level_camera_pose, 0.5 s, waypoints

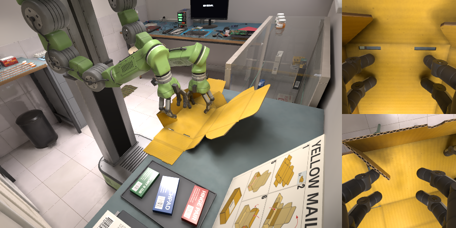R -23 464 634, 21 98 5, 65 -17 74, 50, tips 19 -34 146, 18 32 147, -18 33 147, -18 -34 146. L 84 526 727, 1 100 -1, 82 -1 -57, 67, tips 19 41 147, 18 -41 146, -18 -41 147, -18 41 146. Base. Camera 544, -6 61 79, 100 10 0
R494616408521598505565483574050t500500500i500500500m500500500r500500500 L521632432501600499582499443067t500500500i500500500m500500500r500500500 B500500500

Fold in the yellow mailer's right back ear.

R493605386527596507536483592050t500501500r500501500 L521635432503600498583496444051i500507500m500506500
